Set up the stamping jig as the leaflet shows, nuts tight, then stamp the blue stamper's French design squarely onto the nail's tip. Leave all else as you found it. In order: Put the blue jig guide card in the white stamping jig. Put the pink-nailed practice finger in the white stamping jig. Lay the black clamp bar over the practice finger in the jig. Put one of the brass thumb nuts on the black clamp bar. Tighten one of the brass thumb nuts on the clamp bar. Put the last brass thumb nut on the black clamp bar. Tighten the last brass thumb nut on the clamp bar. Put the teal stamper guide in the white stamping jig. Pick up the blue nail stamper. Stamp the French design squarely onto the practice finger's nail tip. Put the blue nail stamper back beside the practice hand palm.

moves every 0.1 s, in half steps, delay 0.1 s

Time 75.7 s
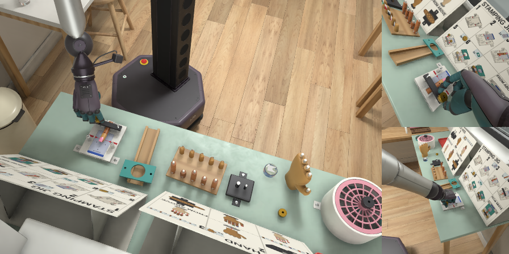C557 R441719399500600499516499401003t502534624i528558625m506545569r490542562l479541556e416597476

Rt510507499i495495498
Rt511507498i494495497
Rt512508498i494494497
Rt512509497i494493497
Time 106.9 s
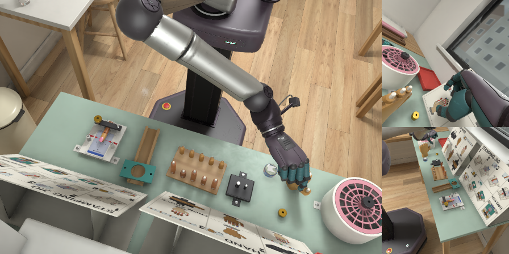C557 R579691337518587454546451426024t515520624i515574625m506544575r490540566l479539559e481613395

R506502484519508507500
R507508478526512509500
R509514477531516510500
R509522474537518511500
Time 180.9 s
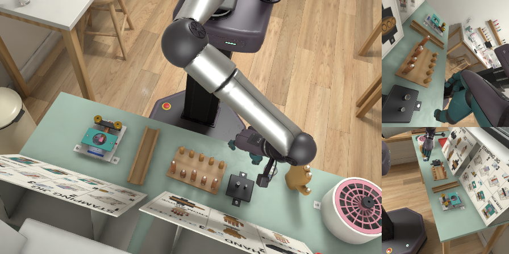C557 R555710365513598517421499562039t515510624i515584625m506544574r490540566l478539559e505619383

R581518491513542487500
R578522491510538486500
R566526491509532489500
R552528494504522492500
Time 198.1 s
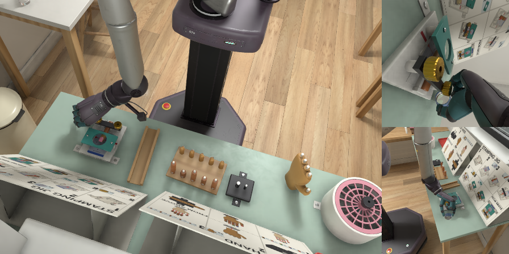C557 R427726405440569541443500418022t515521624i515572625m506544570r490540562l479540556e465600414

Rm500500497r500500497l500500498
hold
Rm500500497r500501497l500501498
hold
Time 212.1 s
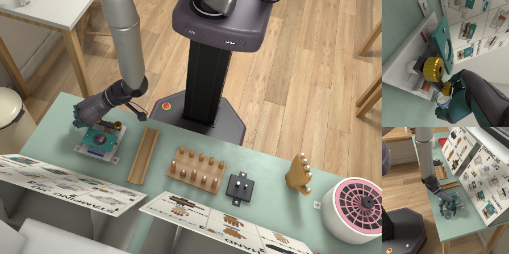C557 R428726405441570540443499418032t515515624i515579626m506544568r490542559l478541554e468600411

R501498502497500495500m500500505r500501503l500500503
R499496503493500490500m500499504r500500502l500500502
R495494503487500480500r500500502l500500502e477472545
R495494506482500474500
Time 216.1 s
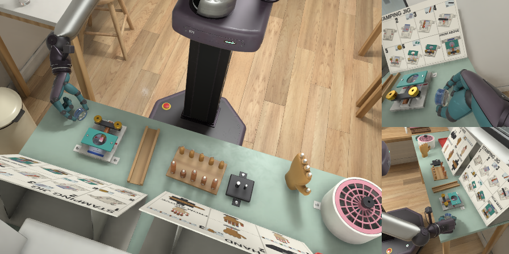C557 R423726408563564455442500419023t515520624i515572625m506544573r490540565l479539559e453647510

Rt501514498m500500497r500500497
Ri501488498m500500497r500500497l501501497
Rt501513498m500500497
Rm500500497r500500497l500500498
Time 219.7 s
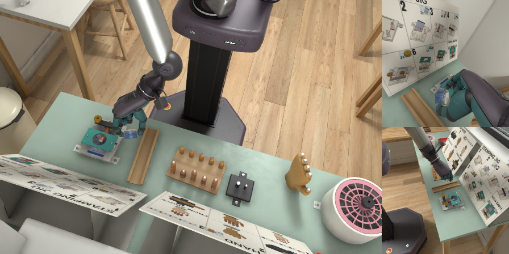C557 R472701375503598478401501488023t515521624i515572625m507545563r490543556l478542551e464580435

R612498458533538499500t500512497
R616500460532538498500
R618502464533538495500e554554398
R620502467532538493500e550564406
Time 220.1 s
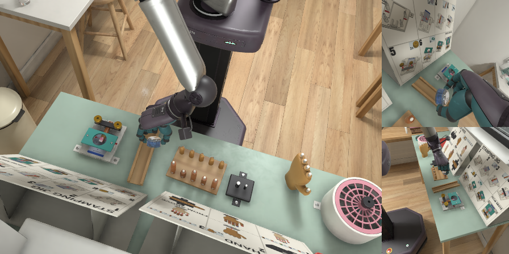C557 R490701369500600495400501510023t514521624i515572625m507545563r490543556l478542551e474584416

R619502472533538492500e553566414
R620502474532538490500
R621504479531538489500
R622504480528538488500
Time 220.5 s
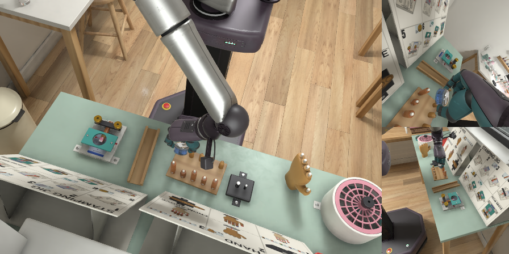C557 R510702365505599513405501531023t514521624i515572625m507545563r490543556l478542551e483594401

R624506483529538485500
R625506485528538484500
R627508488528538484500
R628508493526538482500
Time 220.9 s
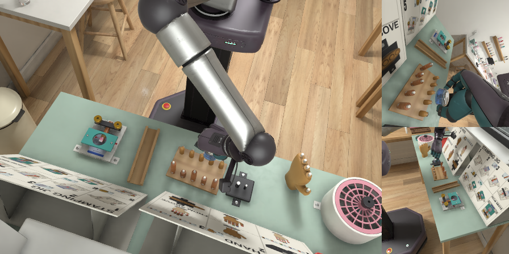C557 R531703362517595526414501552023t514521624i515572625m507545563r490543556l478542551e493605391

R630510496524538482500
R633512497523538480500
R635516500521538478500
R634522501521536478500
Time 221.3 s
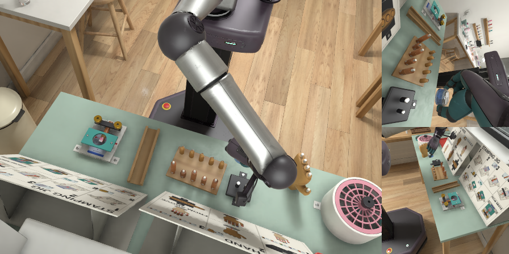C557 R553704361533588534428501569023t514521624i515572625m507545563r490543556l478542551e503616384

R628536503519534478500
R613552503514528481500
R577574503508520487500
R541588504
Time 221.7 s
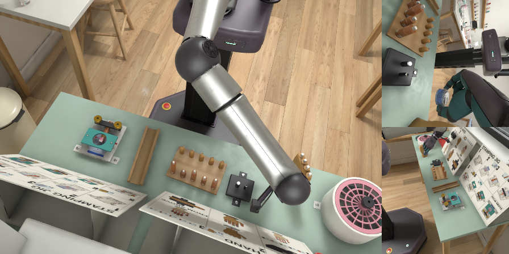C557 R575711361549580535441500581023t514521624i515572625m507545563r490543556l478542551e512629380

R512580504
R502562503
R498542501499500498500
R499528503
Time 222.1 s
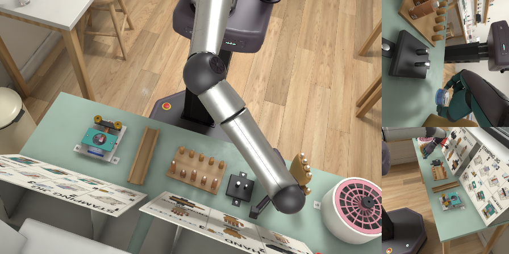C557 R578723361551578535444500583023t514521624i515572625m507545563r490543556l478542551e517639380

R498520501
R498516504
hold
hold
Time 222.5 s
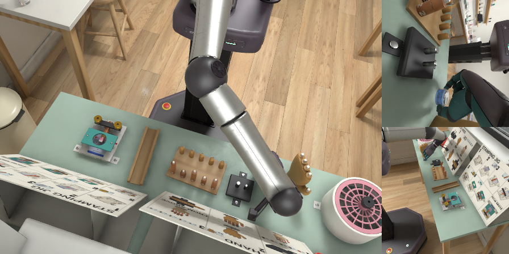C557 R578727361552578535444500583023t514521624i515572625m507545563r490543556l478542551e518642380

R498500501
hold
hold
hold
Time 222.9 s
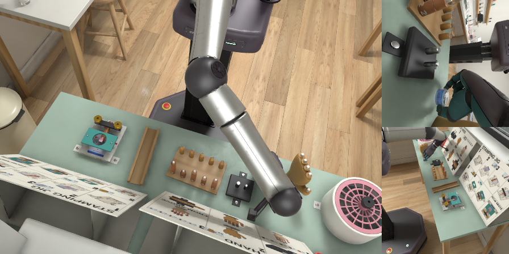C557 R578727361552578535444501583023t514521624i515572625m507545563r490543556l478542551e518642380

hold
hold
R498496504
hold
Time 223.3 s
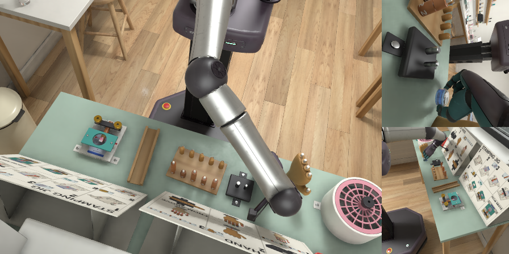C557 R578727361552578535444501583023t514521624i515572625m507545563r490543556l478542551e518642380

hold
R497498502
hold
hold
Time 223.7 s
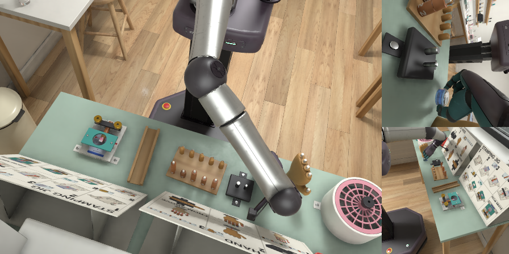C557 R578727362552578535444501583023t514521624i515572625m507545563r490543556l478542551e518642380

R499500503
Rt501509499i501490498
R499500503t500503500i500497500
Rt500499500i500501500
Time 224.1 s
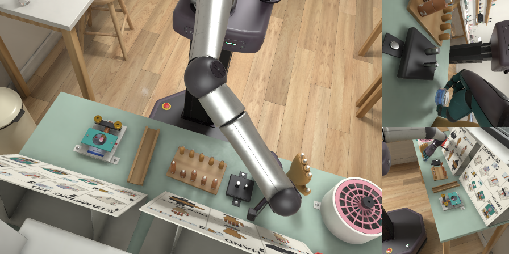C557 R578727362552578535444501583023t514520624i515572625m507545563r490543556l478542551e518642380

Rt500497500i500503500
Rt500495500i500505500
Rt500492500i500509500m500499505r500498503l500498504
Rt501494500i501507500m500499506r500497504l500499503
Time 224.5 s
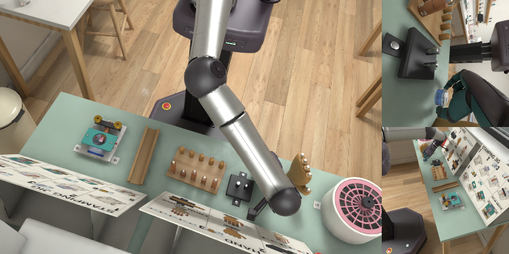C557 R578727362552578535444501583029t514517624i515576626m507545563r490543556l478542551e518642380

Rt501497500m500500506r500498507l501498506
Rm500500506r500500504l501500503
Rm500500506r500500503l500500503
R499496503i499500500r500500502l500500502
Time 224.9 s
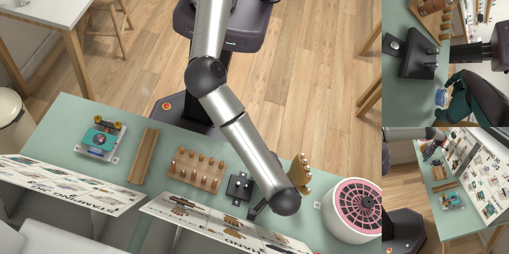C557 R578727362552578535444501583036t515512624i516582625m507544571r490541562l479540556e518642380

R498482504498500504500r500500502
R496462505496500508500r500500502
R490434507492498513500r500500502l501500501
R486416512487494516500
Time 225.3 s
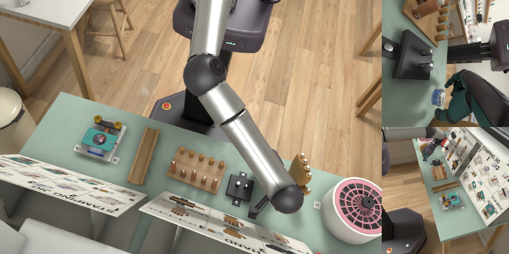C557 R577724362550580534444500583036t515512624i515582625m507544574r490541565l478540558e517640380

R476410518482486520500
R470416527480476521500l500499501
R465424534480468521500
R463430535480466521500
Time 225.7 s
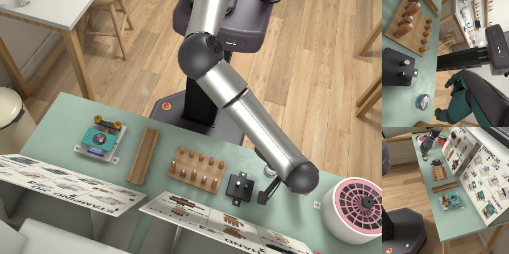C557 R573710365538588529436502577036t515512624i515582625m507544574r490541566l479539559e513626380

R460434534481464518500
R461436536481464518500
R465442534482468517500
R470448530484472516500
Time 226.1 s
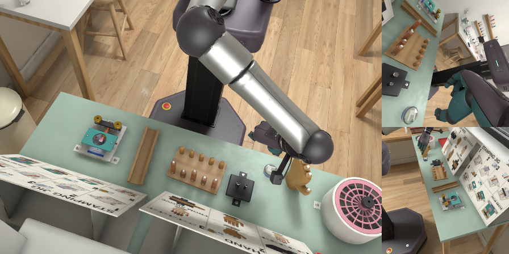C557 R566700370523594524422503562036t515512624i515582625m507544574r490541566l479539560e512611383

R475460524487478513500
R481470518492484510500
R488482511
hold
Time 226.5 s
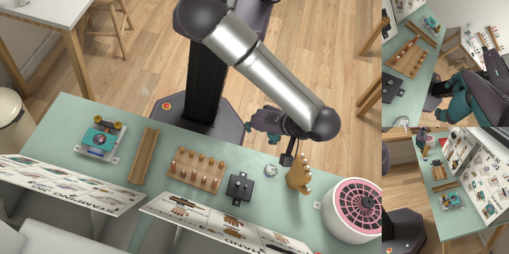C557 R562694373513597520415501552036t515512624i515582625m507544574r490541566l479539560e512602386

R498496504498498501500
hold
hold
R499498503500500500500
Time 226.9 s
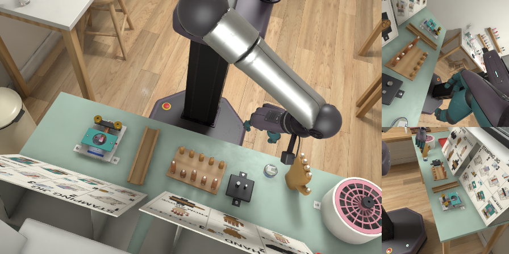C557 R562693373512597520414501551036t515512624i515582625m507544574r490541566l479539560e512600386

hold
hold
hold
hold
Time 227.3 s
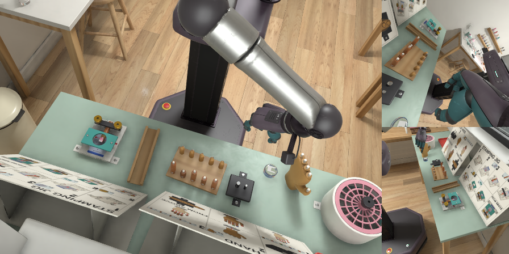C557 R562693373512597520414500551036t515512624i515582625m507544574r490541566l479539560e512600386

hold
hold
hold
hold
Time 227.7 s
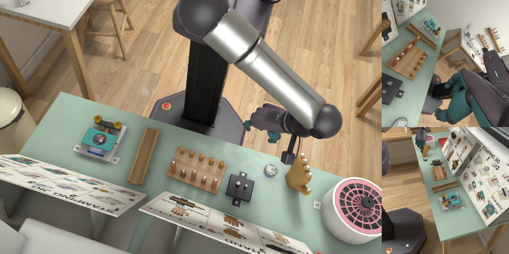C557 R562693373512597520414500551036t515512624i515582625m507544574r490541566l479539560e512600386

hold
hold
hold
hold
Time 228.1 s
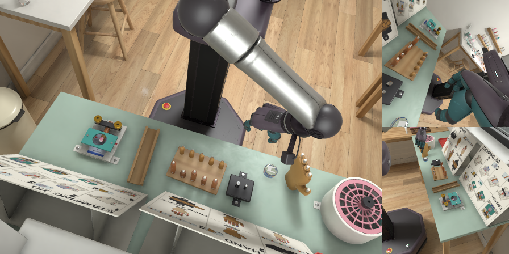C557 R562693373512597520414500551036t515512624i515582625m507544574r490541566l479539560e512600386

done
